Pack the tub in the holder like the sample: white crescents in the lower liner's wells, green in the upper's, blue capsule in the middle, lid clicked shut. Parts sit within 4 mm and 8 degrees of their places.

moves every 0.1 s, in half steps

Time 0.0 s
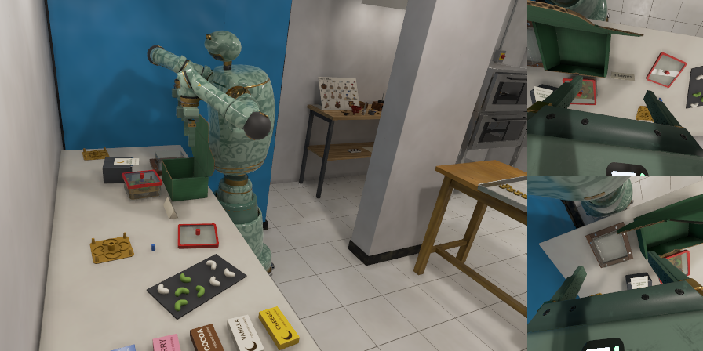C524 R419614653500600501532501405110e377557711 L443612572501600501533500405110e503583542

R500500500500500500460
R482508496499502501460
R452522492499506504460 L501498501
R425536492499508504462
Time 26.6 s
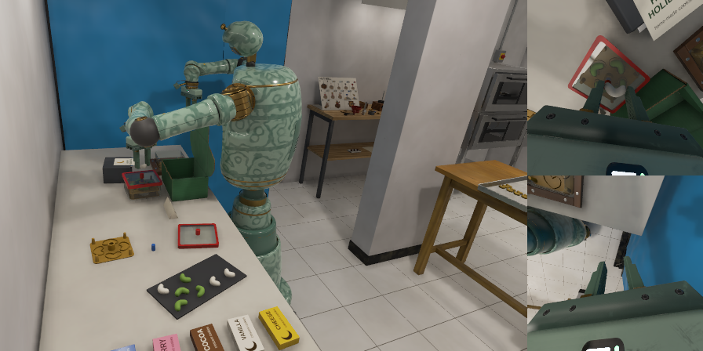C524 R418627720500600500422500563031e481565755 L393652594500600499560501580038e416592526

L501490609501526501500
L506488609501526501500
L511488607501528501500
L518488606503528500500
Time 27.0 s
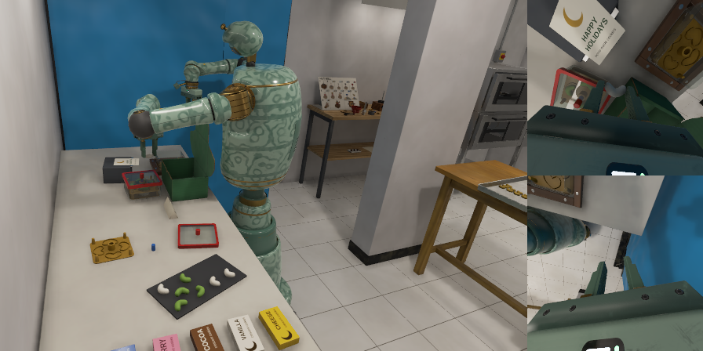C524 R418627720500600500422500563031e481565755 L394649618500600499575501566038e408592547

L526490603503526500500
L536488601501526501500
L546492597500526500500
L553512584500526500500
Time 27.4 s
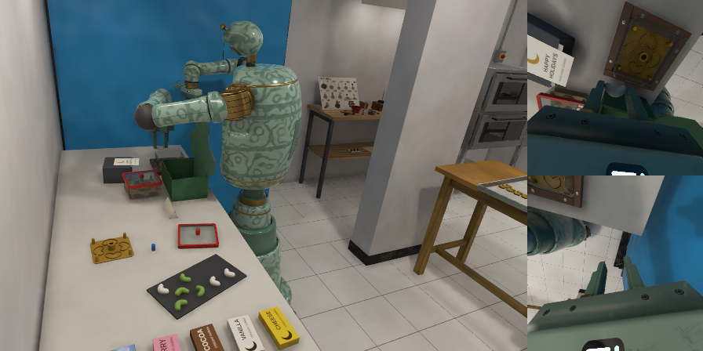C524 R418627720500600500422500563031e481565755 L401647640500600499587500549038e407592568

L554534565501526501500
L536550537501522501500
L517552514501516499500
L506532503
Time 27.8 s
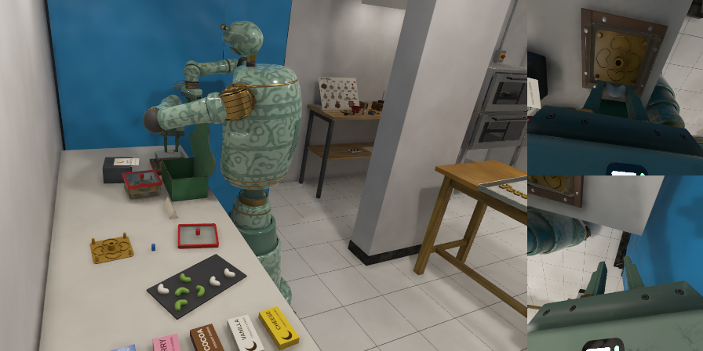C524 R418627720500600500422500563031e481565755 L409657649500600499594500534038e411599577

hold
L501500499
hold
hold
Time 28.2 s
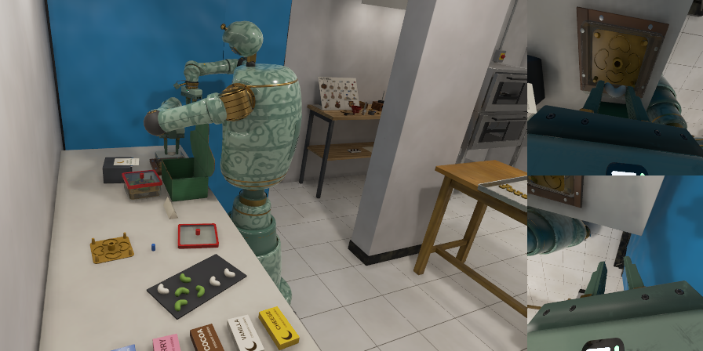C524 R418627720500600500422500563031e481565756 L409658650500600500594500534038e411600577

hold
L503516494501498501500
L504536490
L505552491
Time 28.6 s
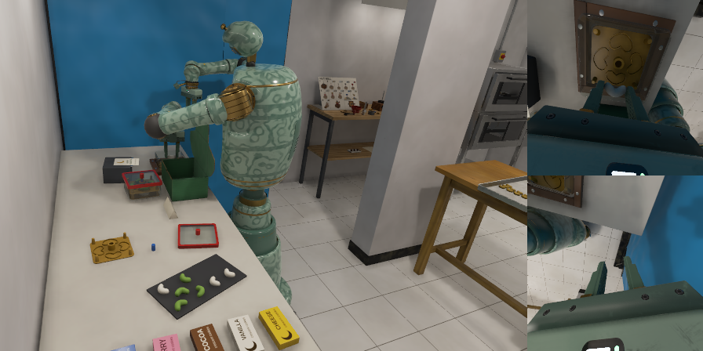C524 R418627720500600500422500563031e481565756 L410663648499600501594500535038e412603576

L503560497
L501556499
L501544499
L501526499
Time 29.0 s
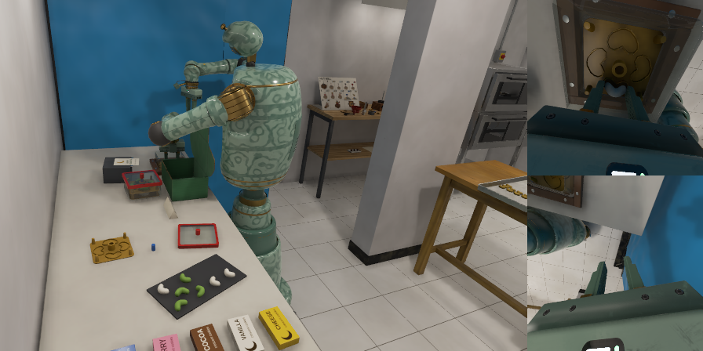C524 R418627720500600500422500563031e481565756 L410675648500600501594500534038e416610576

L500512500
hold
L501500499500498500510
L501498499500498500508
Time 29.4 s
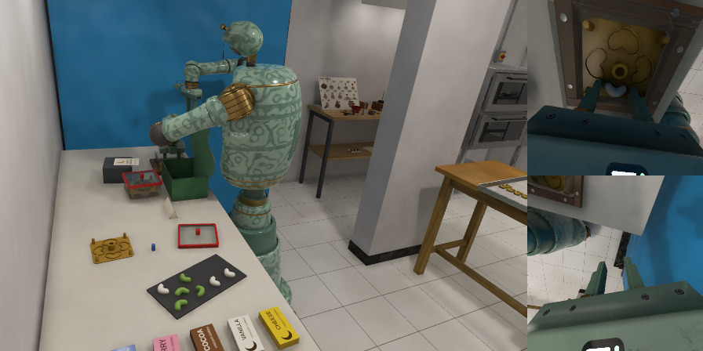C524 R418627720500600500422500563031e481565755 L410676648499600501594500535048e416611576

L500498500500500500500
hold
hold
hold
L501464499
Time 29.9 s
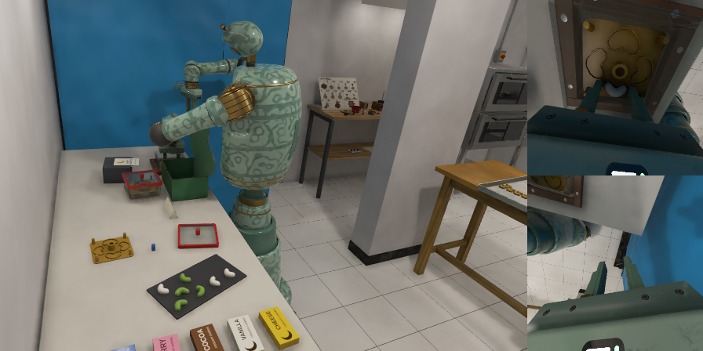C524 R418627720500600500422500563031e481565755 L410675648500600501594500535046e416610576

L501426499
L499404496500494500500
L497398489500488500503
L489412459500482500500
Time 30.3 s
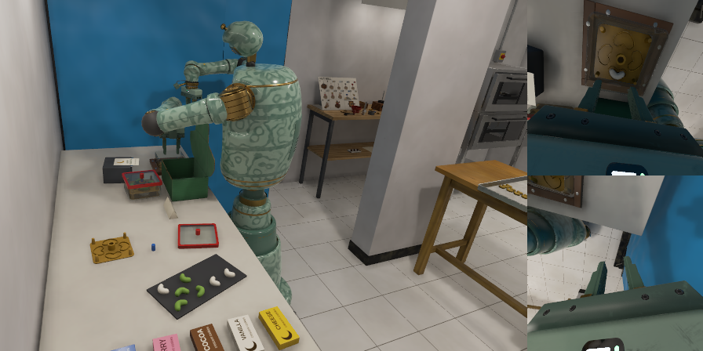C524 R418627720500600500422500563031e481565755 L409655646499600501591501540049e410600574

L482434427499476499500
L478466401499472499500
L480494391500470500500
L484506387500470500500
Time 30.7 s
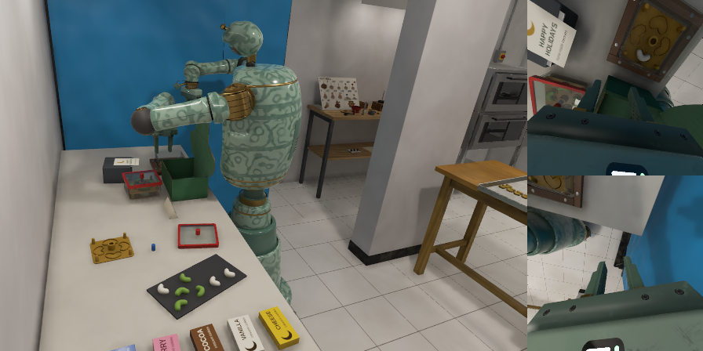C524 R418627720500600500422500563031e481565755 L405649625499600501581500559049e407593555

L486508387499472499500
L489510384499472499500
L491510386499470499500
L494508386499470499500
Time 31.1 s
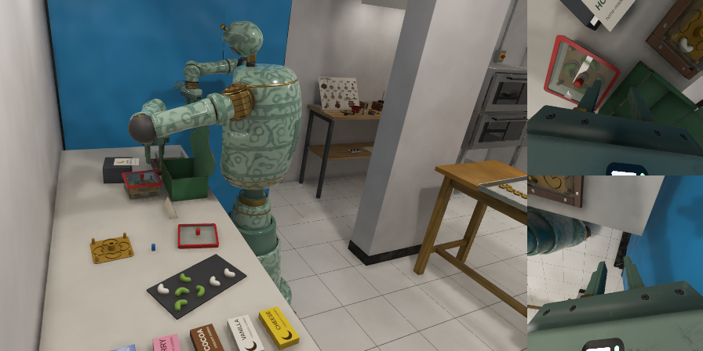C524 R418627720500600499422500563031e481565756 L402651600499600501566500575049e413592531

L496506385497472500500
L503508387497472500500
L509508387499472499500
L512508387500472500500
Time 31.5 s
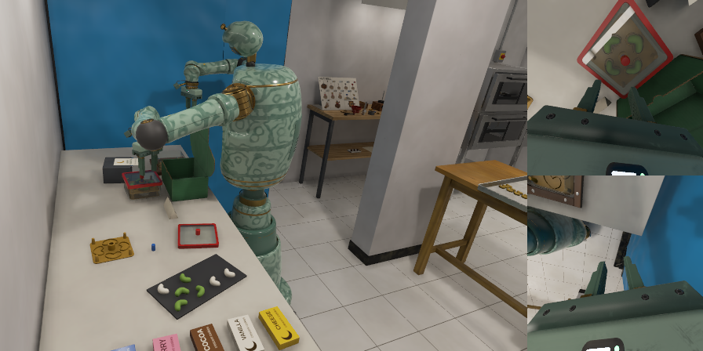C524 R418627720500600499422500563031e481565756 L403652576500600501549500587049e426589510

L513508388500472500500
L520508389497472500500
L528506391497472500500
L530506390499472499500
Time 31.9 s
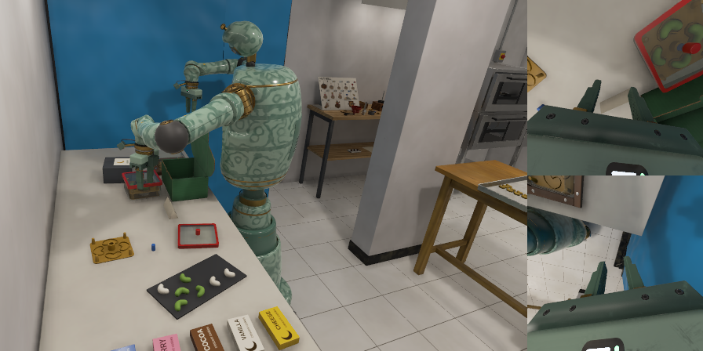C524 R418627720500600499422500563031e481565756 L408654552499600500529500596049e444584494

L533506393499472499500
L539508396500472500500
L545508396500472500500
L553506399499472499500
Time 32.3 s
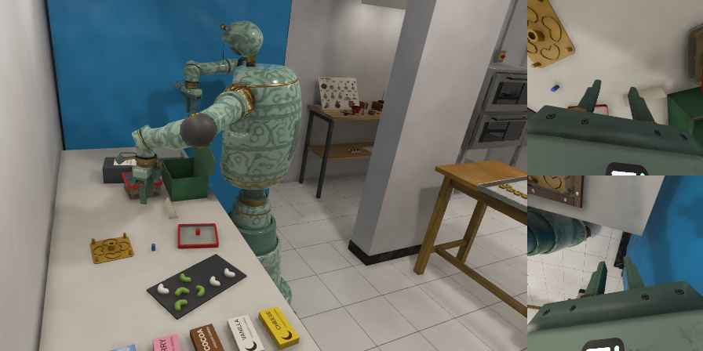C524 R418627720500600500422500563031e481565756 L416656529500600500508500600049e464574485

L558506403499472499500
L560506405500472500500
L562506407500472500500e581458500
L570506412499472499500e579462504
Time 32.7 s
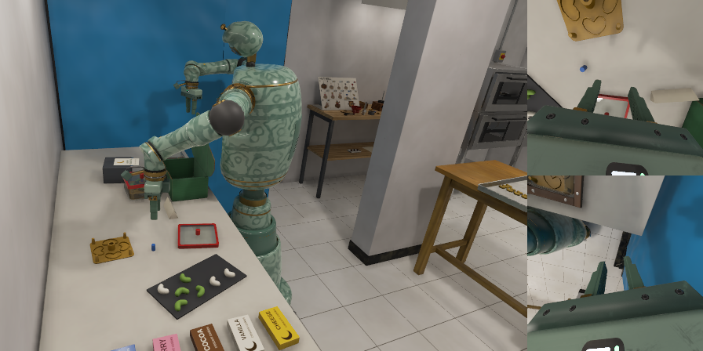C524 R418627720500600500422500563031e481565756 L428657511500600500489500599049e482563484

L578506419499472499500e577462510
L582506423500472500500e572462514
L585506423500472500500e568466518
L586506428499472499500e561470520
